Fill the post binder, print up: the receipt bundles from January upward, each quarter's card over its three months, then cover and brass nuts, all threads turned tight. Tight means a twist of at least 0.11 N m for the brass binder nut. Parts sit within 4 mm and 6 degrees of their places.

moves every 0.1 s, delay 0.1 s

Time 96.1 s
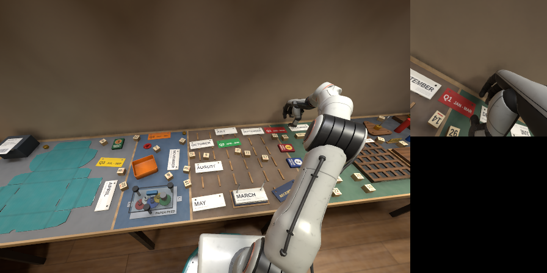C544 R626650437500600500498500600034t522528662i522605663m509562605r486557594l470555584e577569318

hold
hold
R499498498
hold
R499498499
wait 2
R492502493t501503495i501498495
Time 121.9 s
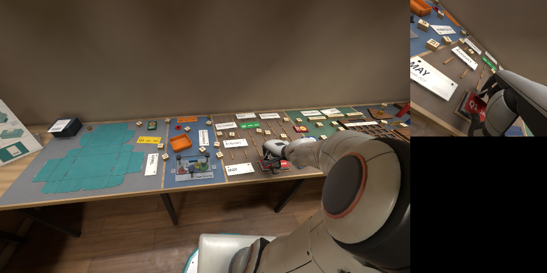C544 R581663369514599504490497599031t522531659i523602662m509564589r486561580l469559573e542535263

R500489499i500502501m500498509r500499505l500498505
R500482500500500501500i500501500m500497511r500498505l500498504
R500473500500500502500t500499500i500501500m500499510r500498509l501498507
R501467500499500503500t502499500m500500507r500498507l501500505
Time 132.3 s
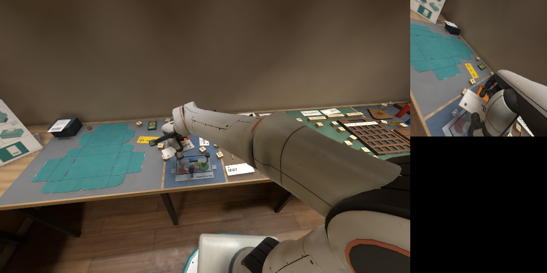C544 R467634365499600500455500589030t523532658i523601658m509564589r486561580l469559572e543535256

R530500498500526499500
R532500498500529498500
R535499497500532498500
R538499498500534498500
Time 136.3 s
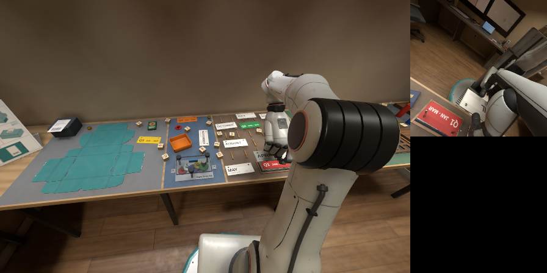C544 R576633358500600500511500401030t522532658i523601658m509564589r485561580l469559572e547542292

R511510509
R516516513500501502500t501508497i501493498
R518519515500501503500
R518516514
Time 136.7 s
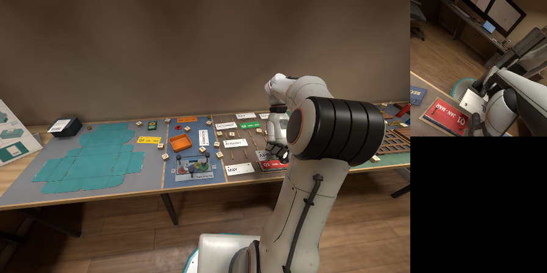C544 R582640364497600499510500400030t522532657i523601658m509564589r485561580l469559572e550546300

R515511512
R513506510501500500500
R511503509
R506501505
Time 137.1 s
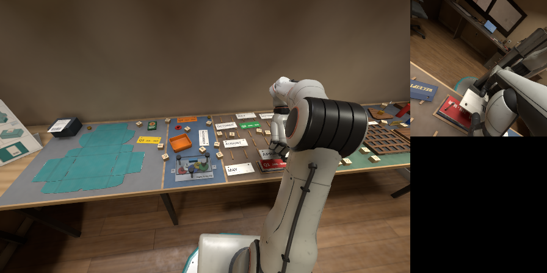C544 R588643369496600499509500400030t522532657i523601658m509564589r485561580l469559572e554550306

hold
hold
hold
hold
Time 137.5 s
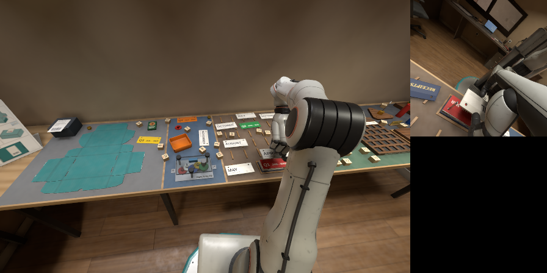C544 R588644369496600500510500400030t522532657i523601658m509564589r485561580l469559572e554550306

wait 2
R501499499
R504499500
R505499500
R505499501499499500500
R505498501
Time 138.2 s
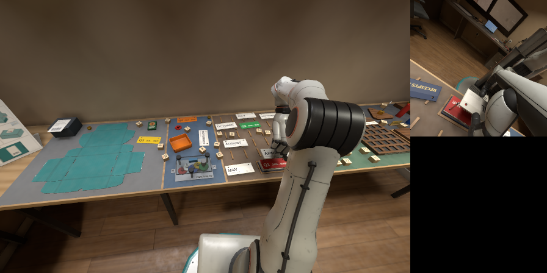C544 R590643370496600500510500401030t522532657i523601658m509564589r485561580l469559572e554551307

R506499500
R506499500
R505499501
R505499501
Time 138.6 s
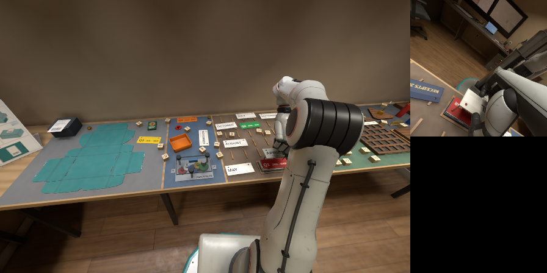C544 R592643371496600499511499401030t522532657i523601658m509564589r485561580l469559572e555552308

R505500500
R503501499500499500500
R501502498
R499503497
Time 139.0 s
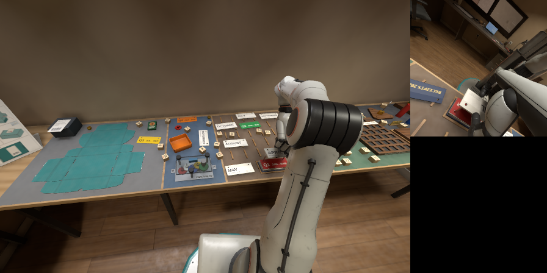C544 R594644371496600499511499401030t522532657i523601658m509564589r485561580l469559572e556552309

R499504497
R499504498
R500503499
R500503499
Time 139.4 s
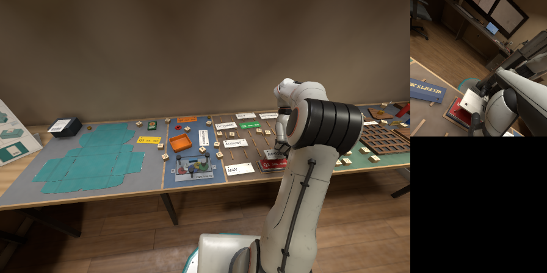C544 R594646370496600499511499401030t522532657i523601658m509564589r485561580l469559572e556552309

R500503499
hold
hold
hold
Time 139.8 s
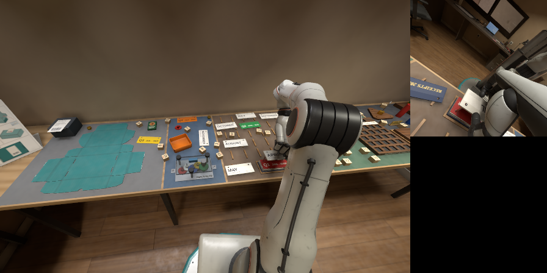C544 R594647370496600499511499401030t522532657i523601658m509564589r485561580l469559572e556552309

R500500499
R499502499
R499504499
R500505499
R500504499
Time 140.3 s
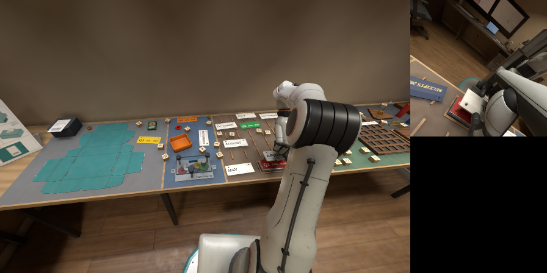C544 R593649370496600499511499401030t522532657i523601658m509564589r485561580l469559572e556553310

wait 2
R500499499
hold
R500500499
R500503499
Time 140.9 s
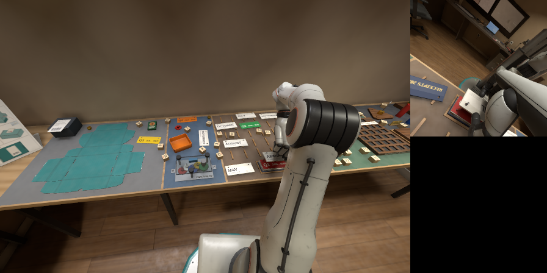C544 R593650370496600499511499401030t522532657i523601658m509564589r485561580l469559572e556553310

R500508499500500499500
R500512499
R500516500
R500519499
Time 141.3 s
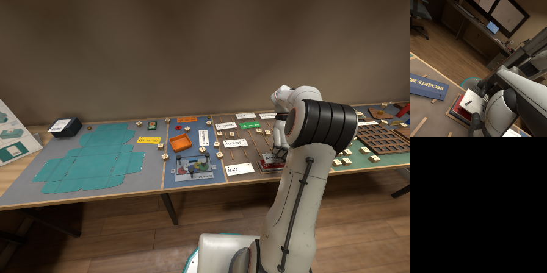C544 R594655370497600498511499401030t522532657i523601658m509564589r485561580l469559572e557554312

R500519499
R500514499
R500508499
R500505499
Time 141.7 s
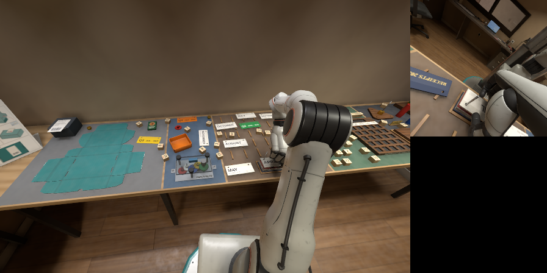C544 R594662370497600498511499401030t522532657i523601658m509564589r485561580l469559572e557556314

R500503499
R500502499
R500501499
hold
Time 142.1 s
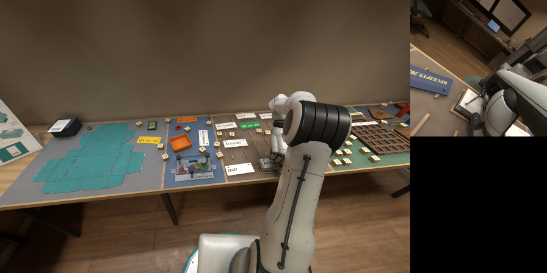C544 R594664370497600498511499401030t522532657i523601658m509564589r485561580l469559572e557556314

hold
Rt501506499i501495499
R499498499t500502500i500499500
R499497499t500499501i500501501
R500497499t497498503i499501503
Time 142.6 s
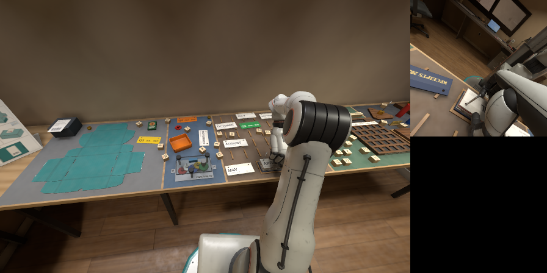C544 R593663370497600499511499401030t522532657i523602658m509564589r485561580l469559572e557556314

R500496499t500497505i499502505
R500493499t497498504i499502504m500498507r500500504l500499502
R500485499t498499501m500499508r500499506l501497508
R500475499t498499500i500501500m500499508r501495507l501498505
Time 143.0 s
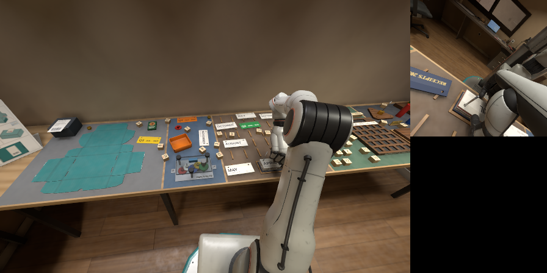C544 R594660370497600499512499401033t520529662i522604663m509563595r485561583l469558575e557555312

R500462499501500499500t500499500m500500508r500497508l502497505
R498454499501500498500t503499500m500499508r500500505l501498504
R486456499r500501505
R471466499500500498500m500500503r500500503l500500503
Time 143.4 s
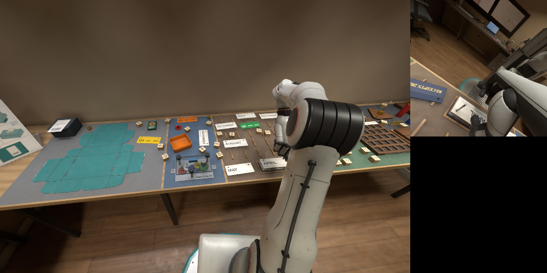C544 R591642370499600500512501401034t522528662i522605663m509562604r486558591l470555582e554550306

R458481498
R448494497r500499502l501501502
R444500497499499501500l501501502
R445500498
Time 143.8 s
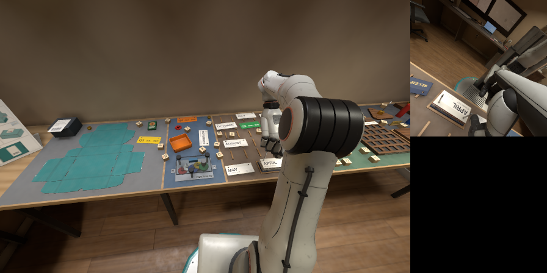C544 R570637369501600500513500401034t522528662i522605663m509562605r486557594l470555584e546546302

R446500498
R445500497500499501500
R445500497
R447503497
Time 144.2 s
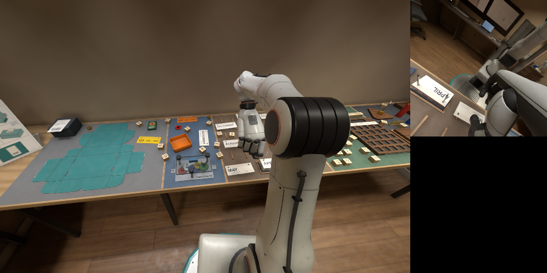C544 R546637369501600500514500401034t522528662i522605663m509562605r486557594l470556585e539545301

R457515498
R468527498500499501500
R483529499
R495522499500500502500
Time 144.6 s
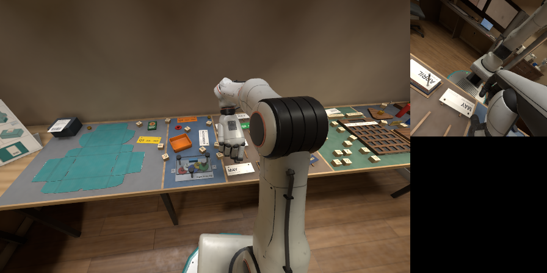C544 R531647368502600500515499401034t522528662i522605663m509562605r486557594l470556585e534547304

R501512499
R502504499
hold
hold
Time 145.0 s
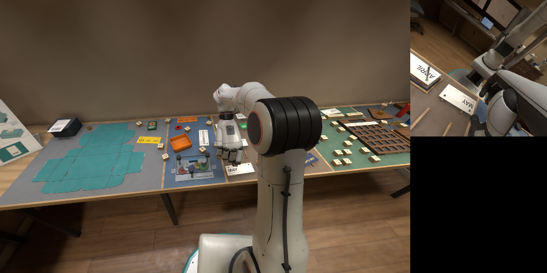C544 R531650368500600500514500401034t522528662i522605663m509562605r486557594l470556585e534548305

hold
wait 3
R508503497
R518508495
R528513493
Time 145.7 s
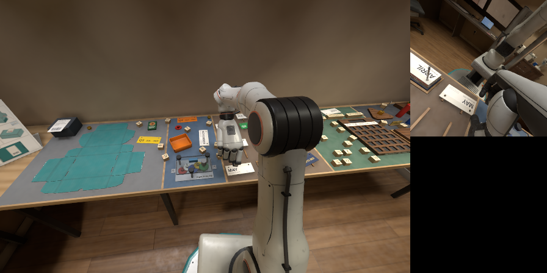C544 R534651368500600500515500401034t522528662i522605663m509562605r486557594l470556585e535548304

R532516492500499500500
R528520493
R522524494
R513523496
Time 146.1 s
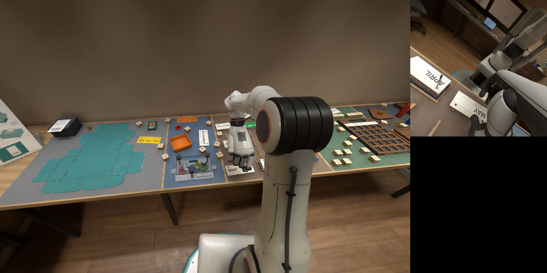C544 R546660365500600500515500401034t522528662i522605663m509562605r486557594l470556585e539548305

R505516498
R501508499
R501502499501500500500
hold
